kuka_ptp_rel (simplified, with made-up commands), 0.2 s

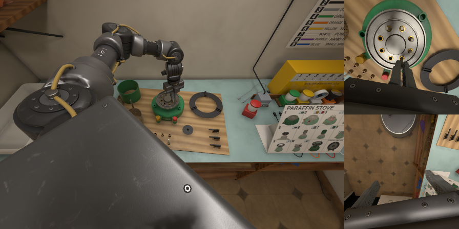R joints 133 43 -113 139 -72 26 -148, 375 -275 444, 0 0 -100, 48 88 0, 110. L joints 78 51 -101 85 -69 -5 14, 516 430 152, 0 0 -100, 94 -34 0, 6. Torso joints 896. Base. Head 43 56. Camera 102 49 780, 41 39 -83, 69 -73 0

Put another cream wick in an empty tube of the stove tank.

L: PTP_REL {A1 -0.52, A2 -0.25, A3 -0.08, A4 -0.55, A5 0.53, A6 -0.13, A7 -0.30}
L: GRIP(0.2)
